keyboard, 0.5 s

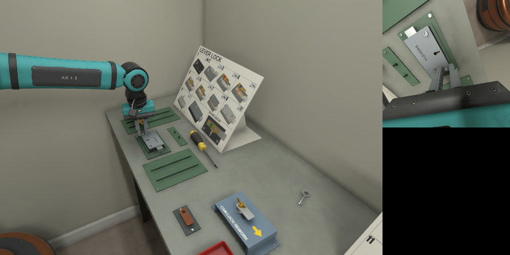R -198 531 742, 0 100 0, -97 0 -25, 16. Camera 574, -1 57 82, 100 2 0

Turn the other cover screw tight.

> e2 x16
